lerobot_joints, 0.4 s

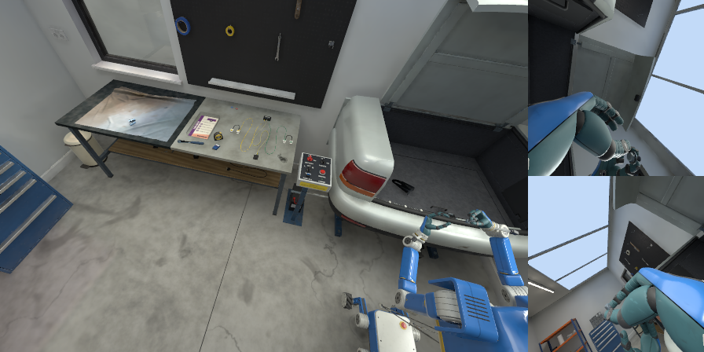R joints 31 24 -10 95 130 -60 9, 516 -30 814, -57 81 14, 78 48 39, 0, tips 15 36 125, 16 56 126, 7 45 63. L joints 7 -5 -9 96 153 -43 -16, 531 47 756, -11 -52 85, -98 -8 -18, 27, tips 15 -26 124, 24 -68 125, 6 -68 125. Torso joints 549. Base. Camera -188 966 1705, 62 7 -78, 21 -97 8
{"right_j1.pos": 31.4, "right_j2.pos": 24.1, "right_j3.pos": -9.8, "right_j4.pos": 95.3, "right_j5.pos": 130.1, "right_j6.pos": -59.7, "right_j7.pos": 8.9, "right_grip.pos": 0, "right_thumb_x.pos": 15.3, "right_thumb_y.pos": 36.3, "right_thumb_z.pos": 124.7, "right_index_x.pos": 15.9, "right_index_y.pos": 56.3, "right_index_z.pos": 126.0, "right_middle_x.pos": 6.6, "right_middle_y.pos": 44.7, "right_middle_z.pos": 63.4, "left_j1.pos": 7.2, "left_j2.pos": -4.8, "left_j3.pos": -9.3, "left_j4.pos": 96.5, "left_j5.pos": 153.3, "left_j6.pos": -42.7, "left_j7.pos": -16.4, "left_grip.pos": 28, "left_thumb_x.pos": 14.8, "left_thumb_y.pos": -25.5, "left_thumb_z.pos": 124.1, "left_index_x.pos": 23.6, "left_index_y.pos": -68.0, "left_index_z.pos": 125.0, "left_middle_x.pos": 6.4, "left_middle_y.pos": -67.5, "left_middle_z.pos": 125.3, "t1.pos": 549.4, "forward.pos": 0.0, "left.pos": 0.0, "turn_left.pos": 0.0}

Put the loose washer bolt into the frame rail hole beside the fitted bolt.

{"right_j1.pos": 31.4, "right_j2.pos": 24.2, "right_j3.pos": -9.8, "right_j4.pos": 95.3, "right_j5.pos": 130.1, "right_j6.pos": -59.7, "right_j7.pos": 9.0, "right_grip.pos": 0, "right_thumb_x.pos": 16.1, "right_thumb_y.pos": 43.8, "right_thumb_z.pos": 122.5, "right_index_x.pos": 17.0, "right_index_y.pos": 48.6, "right_index_z.pos": 123.0, "right_middle_x.pos": 6.6, "right_middle_y.pos": 44.7, "right_middle_z.pos": 63.5, "left_j1.pos": 8.6, "left_j2.pos": -5.0, "left_j3.pos": -15.9, "left_j4.pos": 95.1, "left_j5.pos": 161.8, "left_j6.pos": -42.0, "left_j7.pos": -23.9, "left_grip.pos": 29, "left_thumb_x.pos": 15.2, "left_thumb_y.pos": -25.5, "left_thumb_z.pos": 123.9, "left_index_x.pos": 23.6, "left_index_y.pos": -68.3, "left_index_z.pos": 125.0, "left_middle_x.pos": 6.3, "left_middle_y.pos": -67.6, "left_middle_z.pos": 125.1, "t1.pos": 548.8, "forward.pos": 0.0, "left.pos": -0.2, "turn_left.pos": 0.0}
